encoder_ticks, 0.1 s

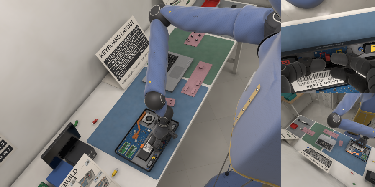R joints 79 22 -116 123 -67 -33 121, 507 -12 23, 14 6 -99, 40 91 12, 8, tips 0 -16 159, 15 14 159, -15 15 160. Torso joints 813. Base. Camera 207 581 1239, 33 -55 -77, -92 -35 -14
2950,2300,732,3449,1283,1672,3429,8,0,-16,159,15,14,159,-15,15,160,813,0,0,2048

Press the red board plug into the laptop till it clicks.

2951,2296,731,3446,1279,1673,3433,0,0,-11,159,15,10,160,-15,11,161,813,0,0,2048
